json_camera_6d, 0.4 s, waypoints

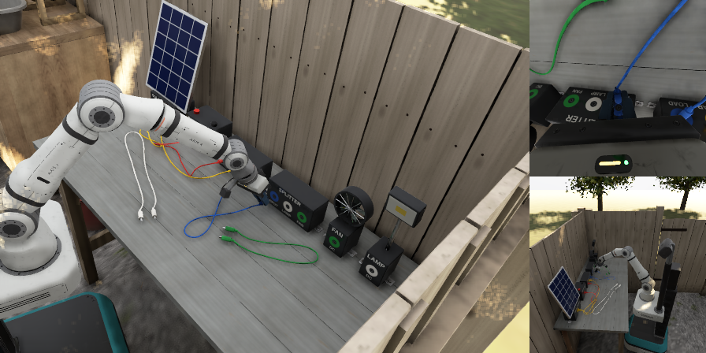R -5 75 1351, 36 61 71, -71 -32 63, 13. Base. Camera 986, 11 -76 -65
{"arm": {"position": [-0.005, 0.075, 1.351], "rotation": [-0.609, 0.728, -0.315, -0.707, -0.318, 0.632], "gripper": 0.013}, "base": [0.000, 0.000, 0.000]}

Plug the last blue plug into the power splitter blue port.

{"arm": {"position": [0.008, 0.069, 1.361], "rotation": [-0.621, 0.720, -0.309, -0.695, -0.325, 0.642], "gripper": 0.000}, "base": [0.000, 0.000, 0.000]}
